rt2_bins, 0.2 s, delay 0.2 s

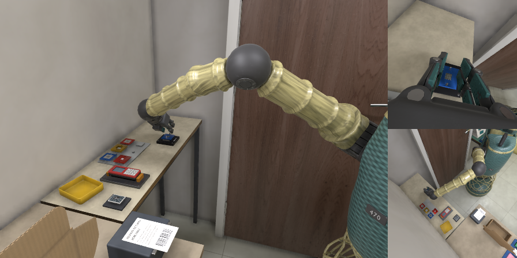R 664 -718 77, -41 -66 -63, -85 52 1, 33. Base. Camera 825 397 548, -23 -89 -39, -97 25 1

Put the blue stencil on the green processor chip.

0 144 135 128 128 128 153 103 128 128 128
